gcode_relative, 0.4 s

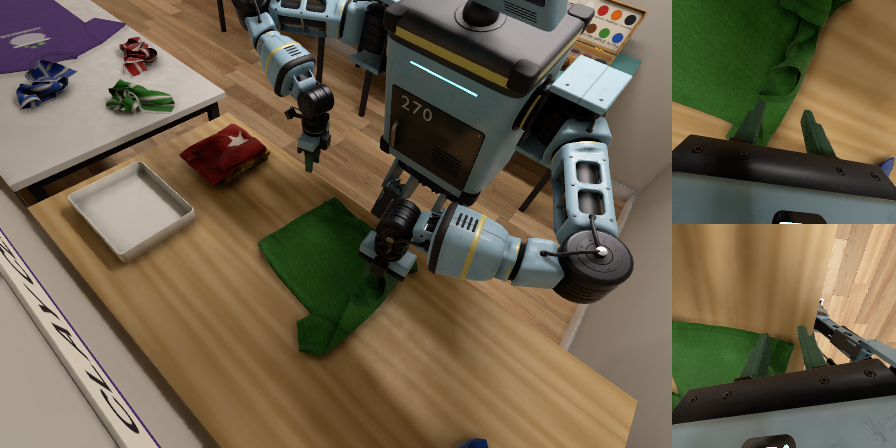R 259 -247 120, -1 0 -100, -94 -34 1, 36. L 421 135 120, 0 -1 -100, -17 99 -1, 48. Base. Camera 846 301 844, -51 -37 -78, -68 73 10

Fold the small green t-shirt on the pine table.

T2 G91 G1 X-11.5 Y-31.4 Z-2.4 A0.2 B0.2 C-9.0 S48.0
